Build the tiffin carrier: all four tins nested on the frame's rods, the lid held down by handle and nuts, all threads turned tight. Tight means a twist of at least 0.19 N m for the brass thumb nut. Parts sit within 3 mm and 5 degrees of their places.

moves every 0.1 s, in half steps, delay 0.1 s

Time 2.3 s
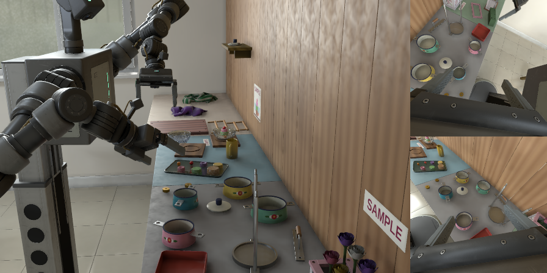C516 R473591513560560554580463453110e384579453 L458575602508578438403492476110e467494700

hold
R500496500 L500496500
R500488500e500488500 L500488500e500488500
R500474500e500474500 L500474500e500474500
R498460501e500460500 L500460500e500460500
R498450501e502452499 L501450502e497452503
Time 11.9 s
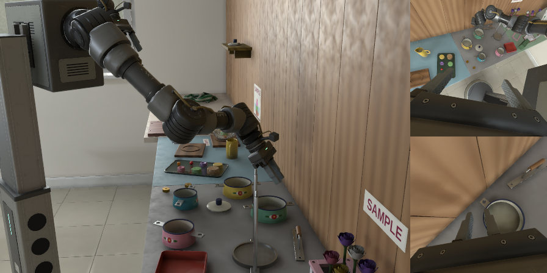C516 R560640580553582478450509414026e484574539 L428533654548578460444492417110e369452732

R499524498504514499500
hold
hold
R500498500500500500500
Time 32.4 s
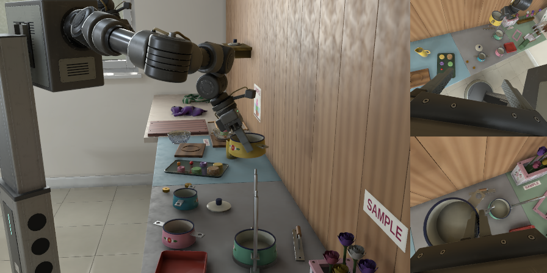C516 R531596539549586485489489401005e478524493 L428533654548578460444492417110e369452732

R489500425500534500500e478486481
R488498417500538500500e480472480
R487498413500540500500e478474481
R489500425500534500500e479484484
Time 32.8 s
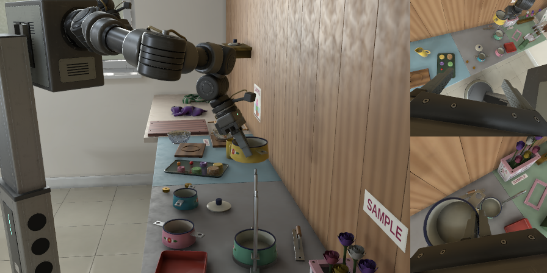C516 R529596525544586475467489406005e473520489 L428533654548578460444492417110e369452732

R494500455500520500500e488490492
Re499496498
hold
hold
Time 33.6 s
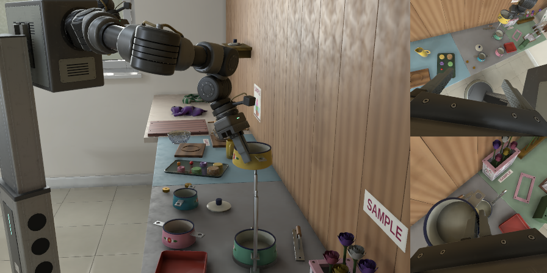C516 R528596517541586470456489411005e470521487 L428533654548578460444492417110e369452732

R495502431515502484500e370586449
R495504423516502481500
R494506421513506482500
R494510434507510489500e423530484
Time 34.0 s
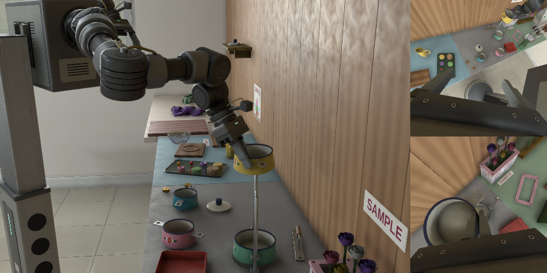C516 R527597503549584477454502411005e446536479 L428533653548578460444492417110e369452732

R495522463498518501500
R495532491491526510500
R494534507489528515500
R492532507489528517500
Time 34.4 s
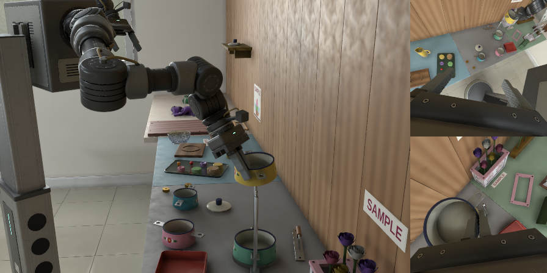C516 R526602497544584469443500418005e452533480 L428533654548578460444492417110e369452732

R491526505493524515500
R491520504493520511500
R493510503496512508500
hold
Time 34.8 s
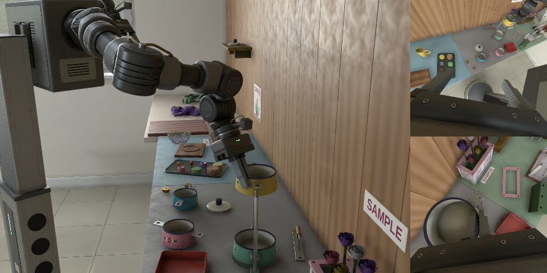C516 R525607498531586459431490428005e465527485 L428533654548578460444492417110e369452732

hold
hold
hold
R500504500
R501508502
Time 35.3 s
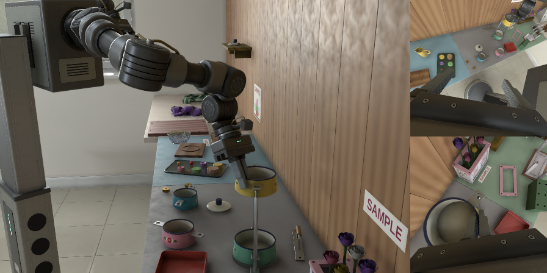C516 R524607498529586458431489429005e466527485 L428533654548578460444492417110e369452732

R501510502499498498500
R501510502
R500510500
R500510500
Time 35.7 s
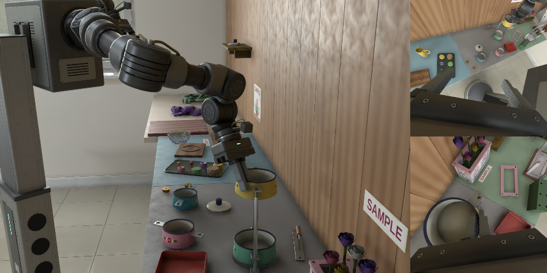C516 R525609498530586458431489428005e466527486 L428533654548578460444492417110e369452732

R500510500
R498510501
R499510503
R498510501
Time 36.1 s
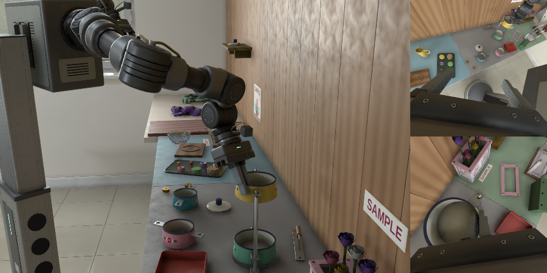C516 R525611498530586458431489428005e466527486 L428533654548578460444492417110e369452732

R500510500
R500510500
R500498500
R497498499
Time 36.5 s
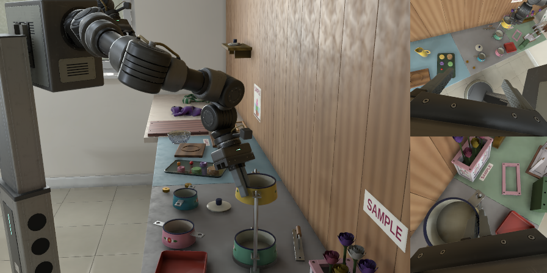C516 R525613498531586459431491428005e466528486 L427533654548578460444492417110e369452732

hold
hold
hold
hold
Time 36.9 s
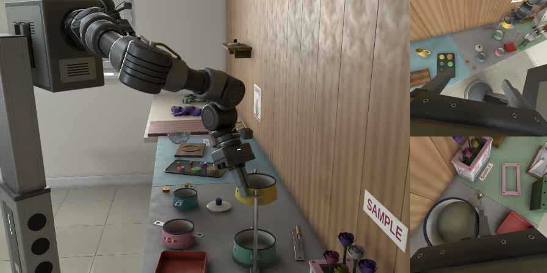C516 R525613498530586459431490428005e466528486 L428533654548578460444492417110e369452732

R502500499
R506502500
R503502501
R499502503
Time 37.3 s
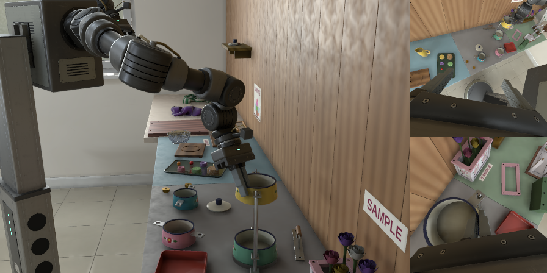C516 R525613498531586459431490428005e466528486 L428533654548578460444492417110e369452732

R495502504
R494502502
R495502498
R496502495
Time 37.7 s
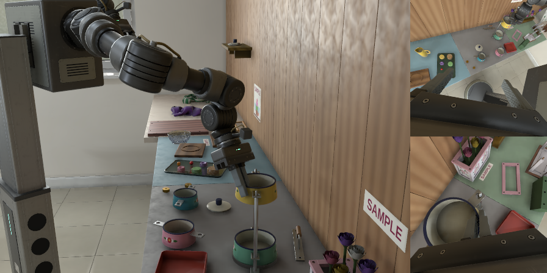C516 R525613499531586459431490428005e466528486 L428533654548578460444492417110e369452732

R498502494
R500502494
R502502495
R505502496
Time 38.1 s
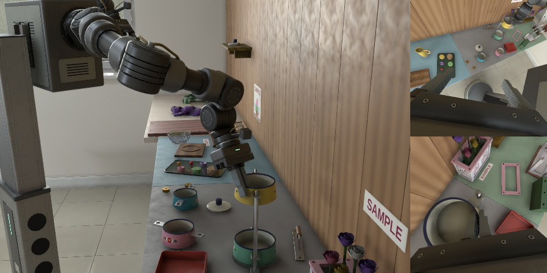C516 R524613498531586459431490428005e466528486 L428533654548578460444492417110e369452732

R507500502
R504500505
R500498506
R497498503
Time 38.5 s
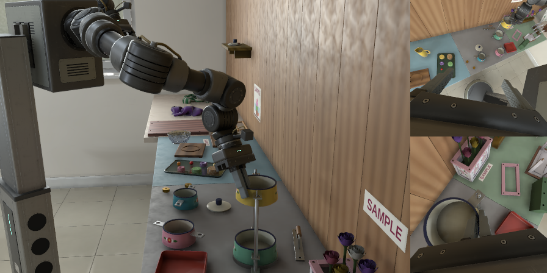C516 R525613498530586458431489428005e467528486 L428533654548578460444492417110e369452732

R496500501
hold
hold
hold
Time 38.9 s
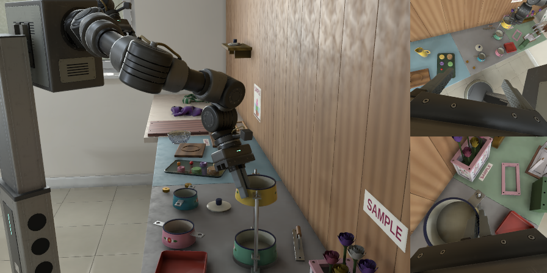C516 R525613498530586458431489428005e466528486 L428533654548578460444492417110e369452732

hold
hold
R501498502
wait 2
R499518503e499512503
R499540503e498526505
R501558502e502530510
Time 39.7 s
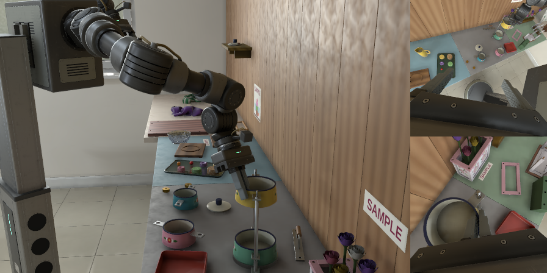C516 R525617498530586458431489428005e467530487 L428533654548578460444492417110e369452732

R501564502e504526509
R501568502e502532512
R499570503
R499568503
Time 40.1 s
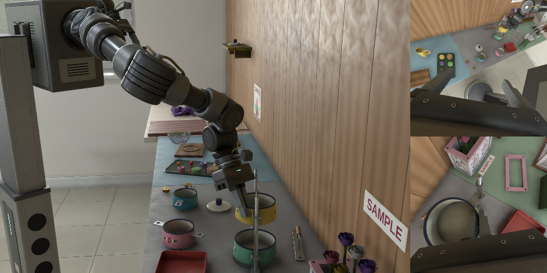C516 R525630498530586458431489428005e467536489 L428533654548578460444492417110e369452732

R499562503
R501554502
R498542501
R498530501
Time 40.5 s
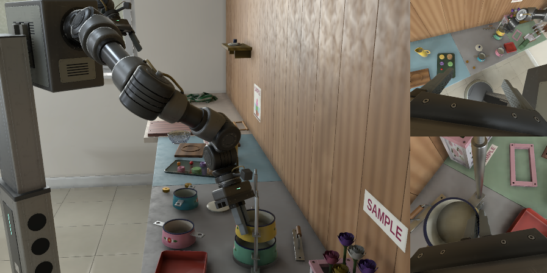C516 R525642498530586458431489428005e465545491 L428533654548578460444492417110e369452732

R499520503
R498512501
hold
hold
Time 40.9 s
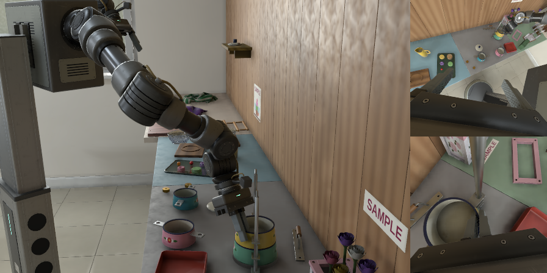C516 R525645498530586458431489428005e465547492 L428533654548578460444492417110e369452732

R501498502
hold
hold
R501498502500500500515
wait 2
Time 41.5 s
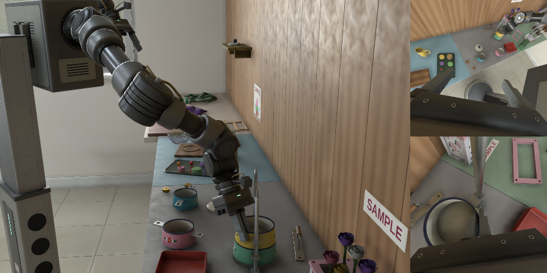C516 R525645498530586458431489428005e465547492 L428533654548578460444492417110e369452732

hold
R497500499
hold
R500488500
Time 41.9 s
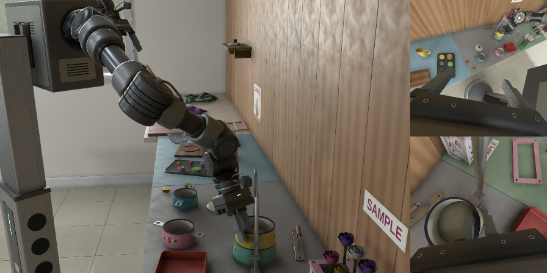C516 R525645498530586458431489428020e465547492 L428533654548578460444492417110e369452732

R500464500
R488444502
R463438503
R440446510500502500500e484456474
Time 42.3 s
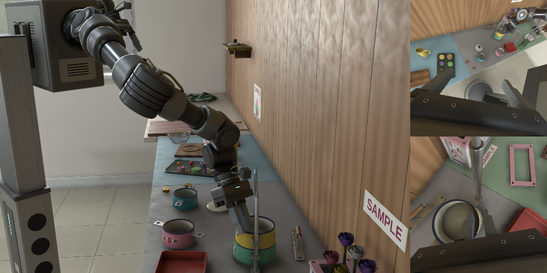C516 R522636499530586458431490428020e466539489 L428533654548578460444492417110e369452732

R418462516502506499500e471476475
R415486530506512498506
R424508548507520497500
R440524563509528495500e523540528
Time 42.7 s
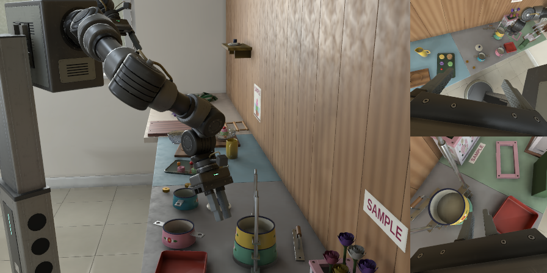C516 R507631504529587459426493433026e461538486 L427533653548578460444492417110e369453732

R451532574510534492500e538548539
R459534573512534491500e532556546
R463530567510530492500e532552546
R467528559508526493500e549530550
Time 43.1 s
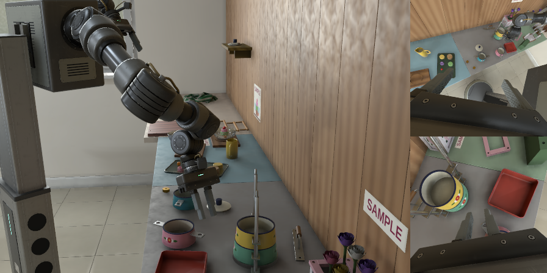C516 R498638518525588459413501450026e468548494 L428533654548578460444492417110e369452732

R469524554508524493500e563508555
R471522549506524493500e569500558
R472522545506524493500e564500561
R473520542504522494500e559502561
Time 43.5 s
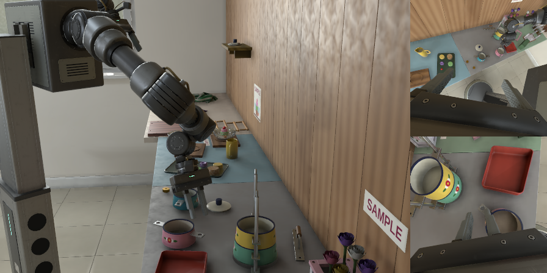C516 R492642528523588459407508465026e480549505 L428533654548578460444492417110e369452732

R477516536504518494500e549502556
R485510523e530502536
hold
hold
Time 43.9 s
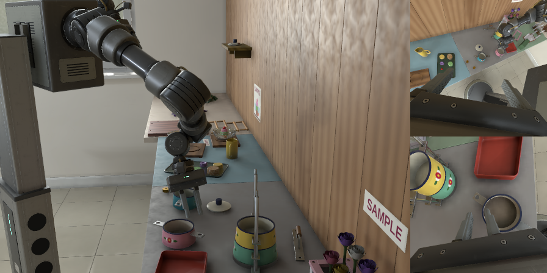C516 R490645533522588459405511472026e487550513 L428533654548578460444492417110e369452732

hold
hold
hold
R500512500e501500504
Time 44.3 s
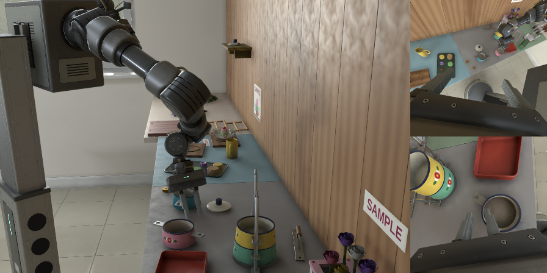C516 R489645533522589459405511472026e487550513 L428533654548578460444492417110e369452732

R499526498500502500500e503504507
R499534498e501508508
R499534498
R500532500
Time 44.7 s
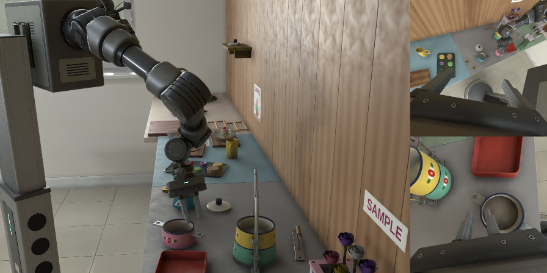C516 R489650533522588459404511473026e487551514 L428533654548578460444492417110e369452732

R498532501
R498532501
R498528501
R500518500
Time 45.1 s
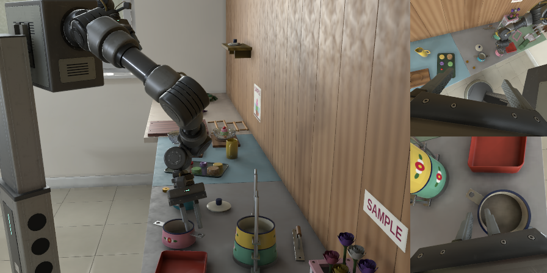C516 R489657533522588459404511473026e485554515 L428533654548578460444492417110e369452732

hold
hold
R500498500500500500474
hold
hold
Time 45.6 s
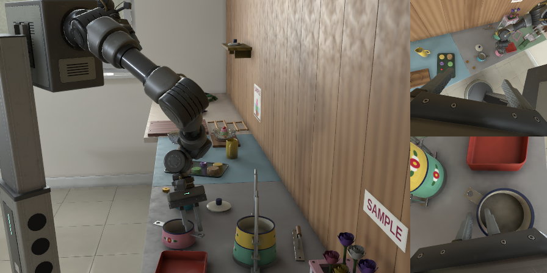C516 R489658533522588459404511473026e485554515 L428533654548578460444492417110e369452732

hold
hold
hold
hold
hold
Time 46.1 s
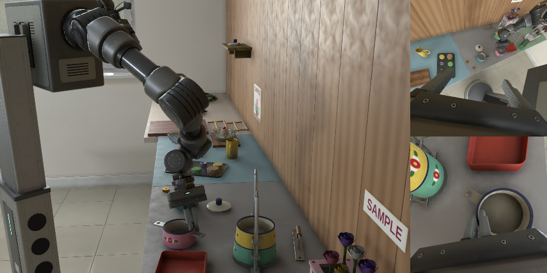C516 R489658533522589459404511473005e485554515 L428533654548578460444492417110e369452732

R500478500500498500500
R501456502500494500500
R504440500500488500500
R506436500500480500500
